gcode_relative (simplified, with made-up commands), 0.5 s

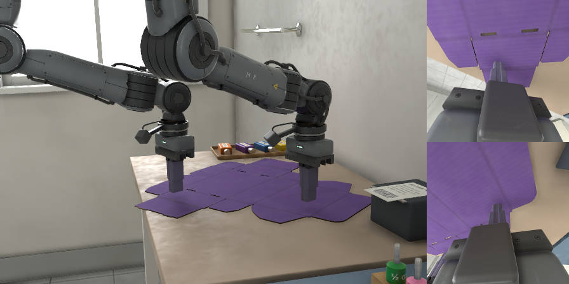R 442 -195 836, 0 0 -100, -13 -99 0, 0. L 293 72 831, 0 0 -100, -11 -99 0, 0. Base. Camera -390 -854 1182, 64 74 -21, 75 -66 -3

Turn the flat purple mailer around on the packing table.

T1 G91 G1 X-65.1 Y46.7 Z-12.2 A-0.3 B0.2 C-31.9 S0.1
T2 G91 G1 X117.9 Y67.9 Z5.1 A0.3 B-0.1 C-25.7 S1.4
